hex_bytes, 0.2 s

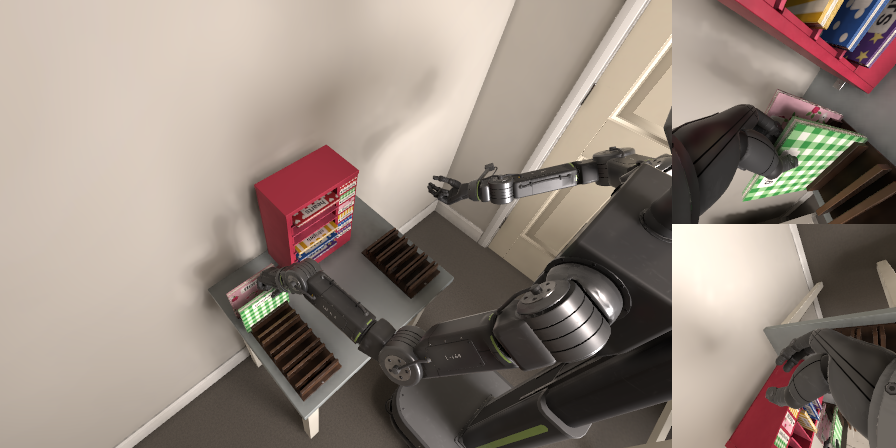R 344 844 813, -91 -14 38, -10 99 11, 29, tips 13 18 105, 20 61 106, 5 60 105, -8 33 55, -18 32 50. L -148 946 471, -26 94 -22, 67 0 -75, 6, tips 12 -28 104, 20 -46 106, 5 -47 105, -8 -34 51, -17 -33 46. Base. Camera 1076, 3 80 60, 100 -4 0

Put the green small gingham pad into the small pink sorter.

800800800800800800A2B800800800800800800800800800800800800800800800800800800800800800FFF8008008008008008008008008008018017E880880C7FB800800800
